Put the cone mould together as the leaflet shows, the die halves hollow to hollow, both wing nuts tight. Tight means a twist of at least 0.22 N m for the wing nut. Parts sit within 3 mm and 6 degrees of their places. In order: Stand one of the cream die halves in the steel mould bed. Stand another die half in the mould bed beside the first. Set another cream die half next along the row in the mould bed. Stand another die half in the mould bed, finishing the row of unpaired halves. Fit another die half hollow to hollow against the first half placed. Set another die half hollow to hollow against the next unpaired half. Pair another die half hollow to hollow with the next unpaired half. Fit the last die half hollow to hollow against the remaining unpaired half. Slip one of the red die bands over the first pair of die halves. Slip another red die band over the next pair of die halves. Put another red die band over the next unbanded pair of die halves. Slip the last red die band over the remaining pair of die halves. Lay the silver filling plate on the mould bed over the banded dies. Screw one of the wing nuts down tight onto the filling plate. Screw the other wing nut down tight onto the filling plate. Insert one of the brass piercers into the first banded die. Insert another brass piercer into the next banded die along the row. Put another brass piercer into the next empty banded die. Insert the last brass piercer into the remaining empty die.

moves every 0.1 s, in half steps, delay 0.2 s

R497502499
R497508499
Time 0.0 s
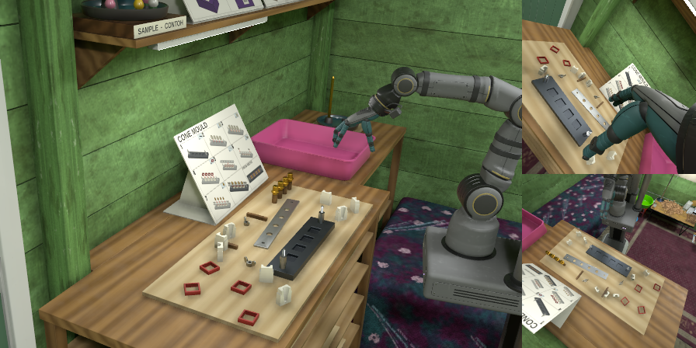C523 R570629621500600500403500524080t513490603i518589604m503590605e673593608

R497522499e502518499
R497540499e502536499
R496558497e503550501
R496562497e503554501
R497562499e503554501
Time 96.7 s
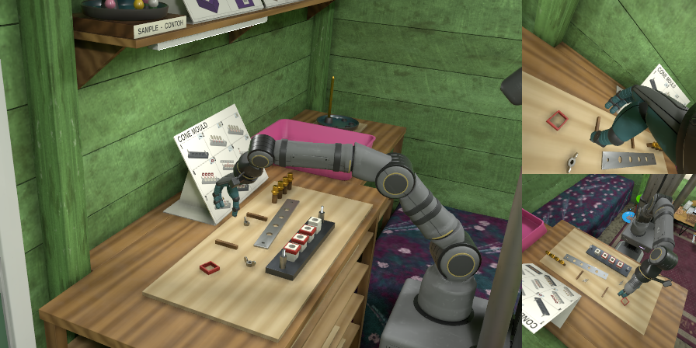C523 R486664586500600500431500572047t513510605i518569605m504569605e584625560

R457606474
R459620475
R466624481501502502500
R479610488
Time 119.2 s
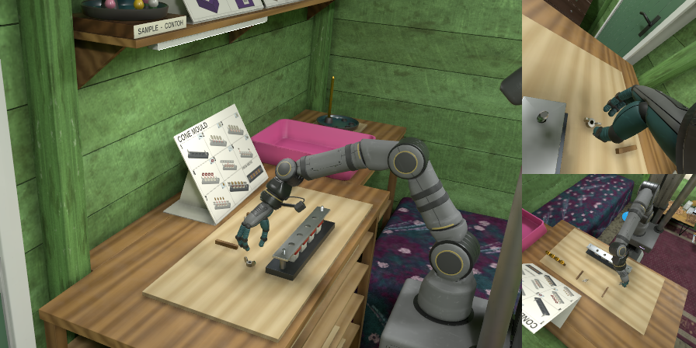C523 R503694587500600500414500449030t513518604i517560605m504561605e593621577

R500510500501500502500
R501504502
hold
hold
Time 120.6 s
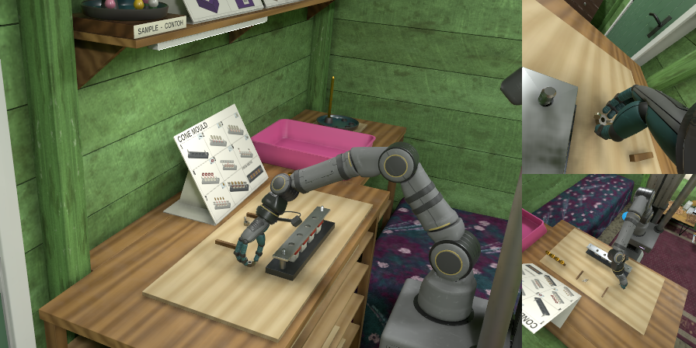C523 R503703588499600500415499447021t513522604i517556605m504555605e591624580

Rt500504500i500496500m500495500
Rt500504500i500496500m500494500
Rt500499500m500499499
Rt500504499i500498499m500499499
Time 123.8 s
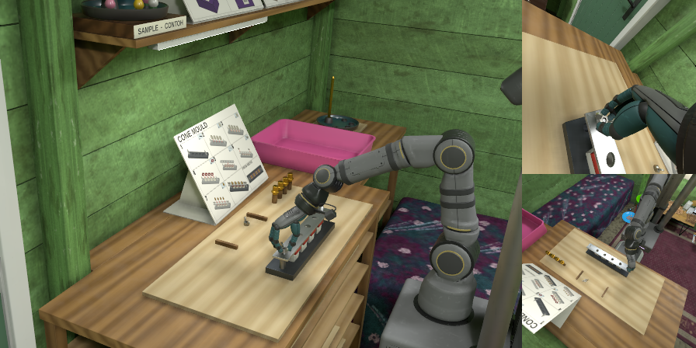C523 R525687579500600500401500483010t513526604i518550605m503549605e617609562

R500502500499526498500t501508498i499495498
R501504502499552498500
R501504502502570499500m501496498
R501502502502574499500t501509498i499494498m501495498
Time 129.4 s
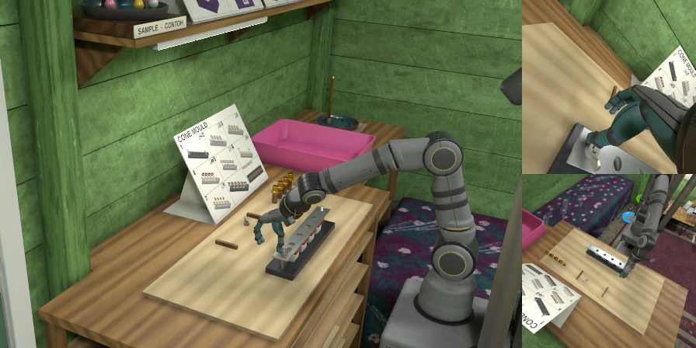C523 R515687585501600500417501556047t519507604i518567605m503567605e610610563

R534504506501486502500t493505499
R534504492500486500500t491501499
R531506481499486498500t491497500
R521506470499486498500t493494500
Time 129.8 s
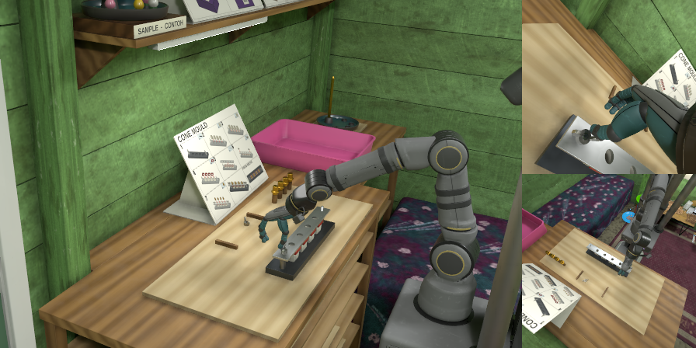C523 R519687587499600500413500550035t517519604i518567605m503567605e615609562

R509506464500486500500t495491501
R496504464500486500500t498490501
R485504465500486500500t501491501
R474502475500486500500t503493500
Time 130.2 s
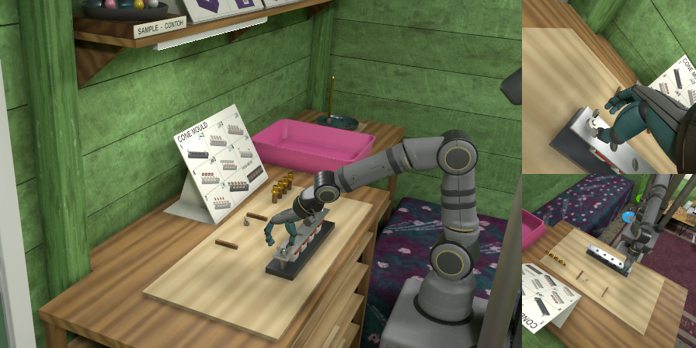C523 R523687583500600500410500543037t508518603i518567605m503567605e617609560

R467502483500486500500t505495500
R464502495500486500500t506498500
R466502503500486500500t508501501
R472502516498486501500t508504501
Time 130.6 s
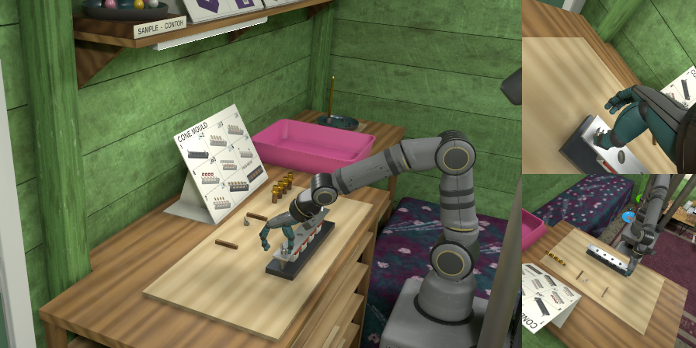C523 R518688578500600500406500534048t507506604i518567605m503567605e614609562

R478502524498486501500t506507501
R489502532500486500500t504509500
R499504534500486500500t501510500
R511504532500486500500t497510500
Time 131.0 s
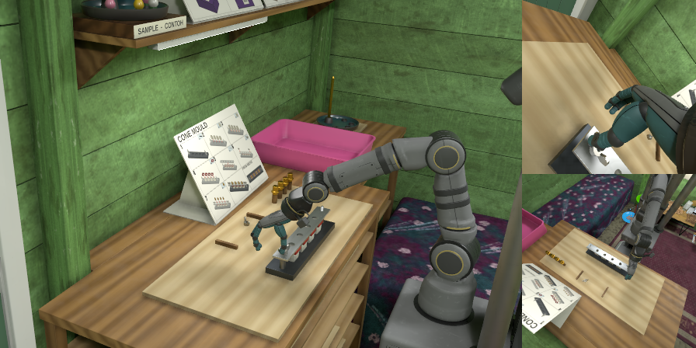C523 R514688580500600500404500527050t515504604i518567605m503567605e611610564

R523504529501486502500t495509500
R531504518501486502500t491506500
R534504506501486502500t491502500
R535504494500486500500t490498500
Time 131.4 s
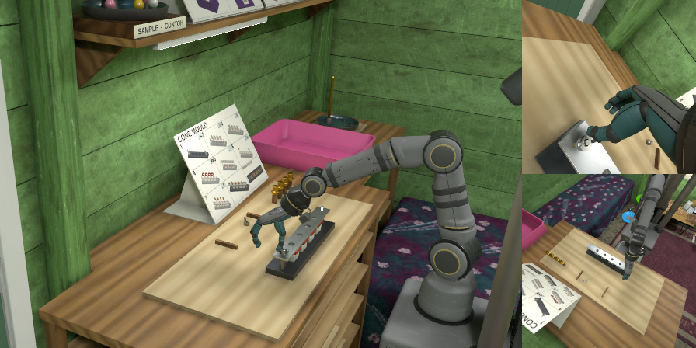C523 R515688584500600500402500519040t520514604i518567605m503567605e612610566

R532506483499486498500t491493500
R522506472499486498500t494491500
R512504465500486500500t497490500
R500504462500486500500t500491501
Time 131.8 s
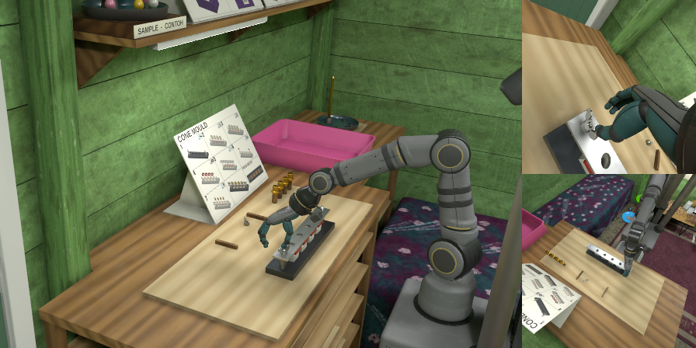C523 R520687584500600500401500511034t511520604i518567605m503567605e616609564

R490502465500486500500t502492501
R477502471500486500500t504494501
R471502481500486500500t506497500
R467504492500486500500t508500500
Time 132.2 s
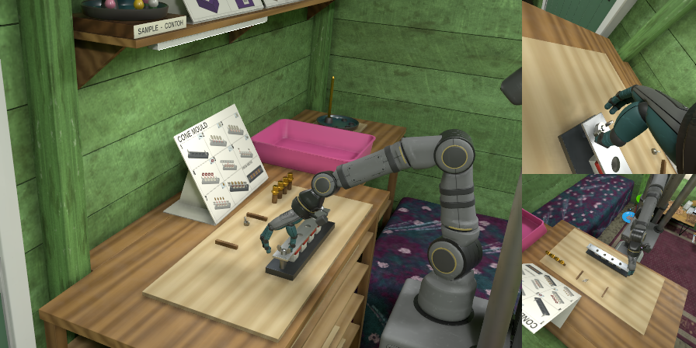C523 R521688577500600500400500501045t506509604i518567605m503567605e616609563

R468502502500486500500t508503500
R471502514498486501500t507506501
R476502525498486501500t505509501
R486504531500488500500t502511500
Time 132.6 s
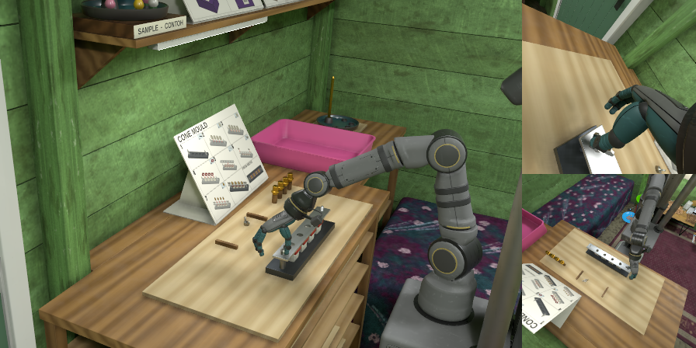C523 R516688575500600500400500493051t511503604i518567605m503567605e612610566

R497504535501488502500t498511500
R509504533501486502500t495510500
R521504530501484502500t493507500
R530504521500484500500t492504500
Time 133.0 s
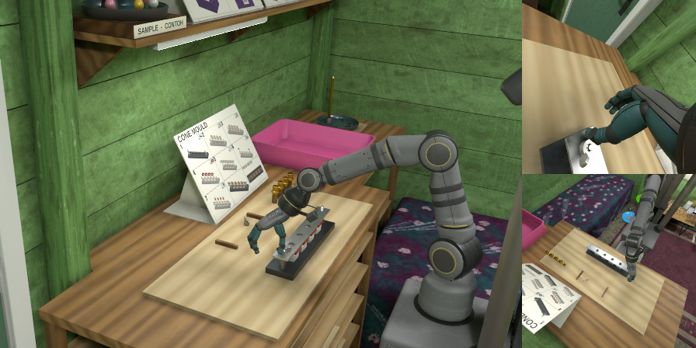C523 R514688579500600500401500486045t523509604i518567605m503567605e610612570

R536504509500486500500t490499500
R535506499500486500500t488494500
R533506486500486500500t488488501
R525506474500486500500t492485501
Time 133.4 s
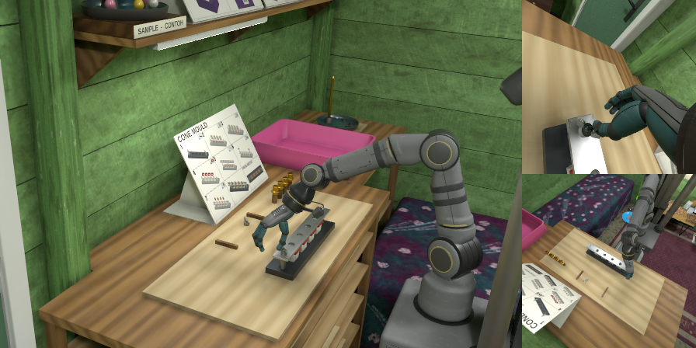C523 R518688582500600500403500477029t518525603i518567605m503567605e612611571

R517506467500486500500t497485501
R505504464500486500500t502488501
R497502470499486498500t505491501
R506498495t507495501
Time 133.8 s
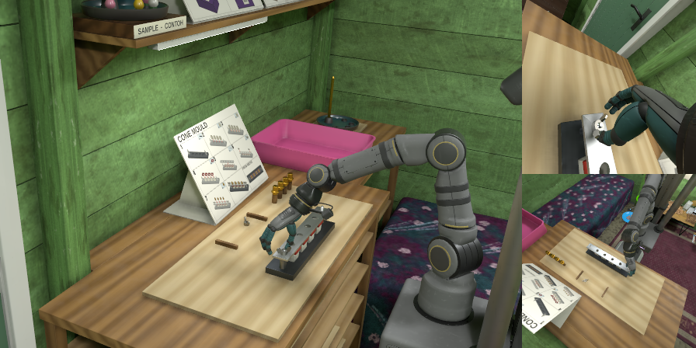C523 R522688578500600500405500468042t504512604i518567605m503567605e615610568

R522496523t508498501
R523496529t508502500
R514500520t504505500
Rt501506500
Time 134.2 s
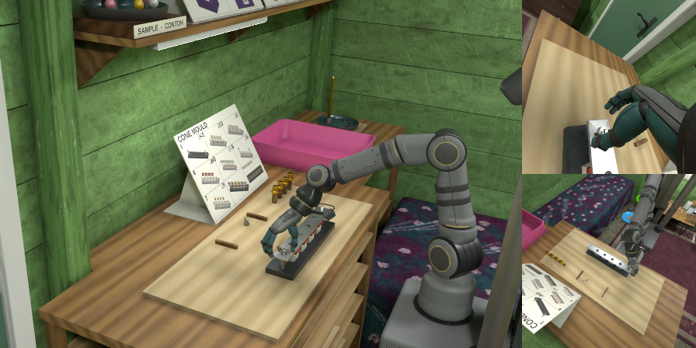C523 R523688576500600500407500463049t510505605i518567605m503567605e615610568

hold
hold
hold
R501502502t500502500i500497500m500497500
